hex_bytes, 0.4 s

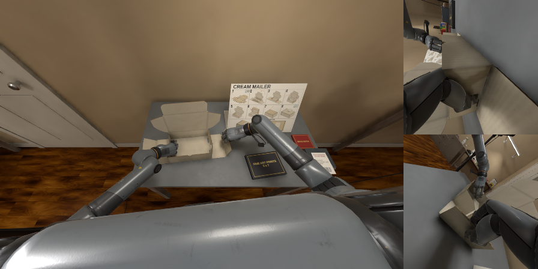R 147 686 387, -24 95 21, -97 -21 -16, 0, tips 17 39 123, 24 53 124, 6 52 124, -13 51 121. L -181 721 368, -10 69 72, -99 -3 -11, 0, tips 17 -38 123, 24 -52 125, 6 -51 124, -13 -49 119. Base. Head -6 58. Camera 1523, 0 85 53, 100 0 0

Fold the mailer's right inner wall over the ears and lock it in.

7C08B57079387F6807FF4800800800800800800800800800800800800800800800800800800FEF800800800800800800800800800800800800800800800800800
